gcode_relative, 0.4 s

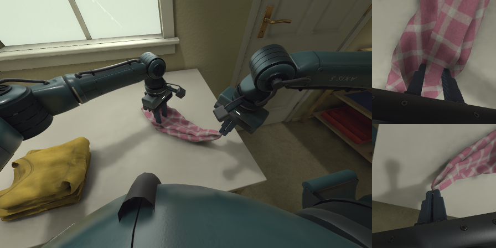R 335 -193 900, 17 12 -98, 79 57 21, 1. L 511 -19 822, 0 0 -100, -74 68 0, 31. Base. Head -14 48. Camera 105 -19 1226, 64 -16 -75, -24 -97 0

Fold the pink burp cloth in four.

T1 G91 G1 X0.0 Y0.0 Z0.0 A0.0 B0.0 C0.0 S0.0
T2 G91 G1 X0.0 Y0.1 Z-4.7
